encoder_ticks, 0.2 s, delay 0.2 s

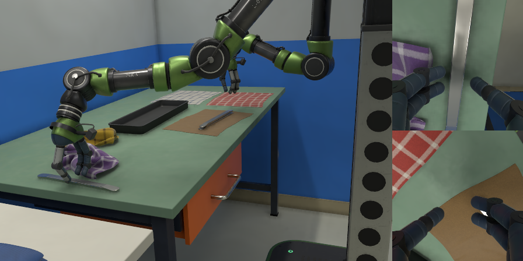R joints 11 -7 121 -17 -78 -155, 456 -322 897, 0 0 -100, -79 61 0, 33, tips 0 -26 146, 12 25 147, -12 24 146. L joints 24 35 53 -37 -71 -111, 624 527 829, 0 -1 -100, 7 100 -1, 31, tips 0 25 146, 12 -23 147, -12 -23 147. Torso joints 648. Base. Camera -39 1265 1204, 37 -89 -28, -93 -37 -5
2168,1974,3425,1850,1160,289,33,0,-26,146,12,25,147,-12,24,146,2319,2446,2651,1632,1242,785,31,0,25,146,12,-23,147,-12,-23,147,648,0,0,2048

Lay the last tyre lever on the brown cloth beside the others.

2168,1974,3425,1850,1160,289,33,0,-26,146,12,25,147,-12,24,146,2320,2445,2637,1630,1262,791,31,0,25,146,12,-24,147,-12,-24,147,648,0,0,2048
